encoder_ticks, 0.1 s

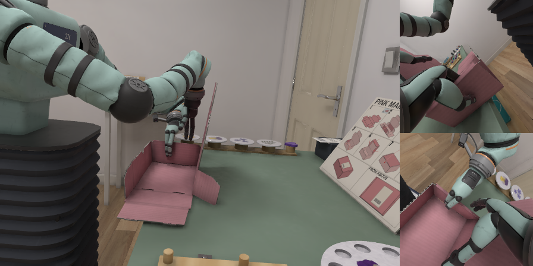R joints 69 10 -48 82 101 -119 31, 439 62 916, -12 -40 -91, 14 90 -42, 81, tips 13 -25 95, 18 103 96, 3 103 97. L joints 27 48 -34 108 112 -66 -38, 393 112 840, 1 -32 -95, -4 95 -32, 3, tips 12 -29 103, 18 -44 104, 8 -45 104. Torso joints 250. Base. Camera 480 -812 1117, 1 98 -21, 100 1 8
2834,2166,1507,2976,3198,690,2406,81,13,-25,95,18,103,96,3,103,97,2353,2596,1665,3281,3320,1294,1619,3,12,-29,103,18,-44,104,8,-45,104,250,0,0,2048

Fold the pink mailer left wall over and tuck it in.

2834,2166,1507,2975,3198,690,2406,81,14,-25,96,18,103,96,4,103,96,2352,2595,1665,3281,3322,1294,1617,0,17,-58,88,16,-23,93,5,-35,98,250,0,0,2048
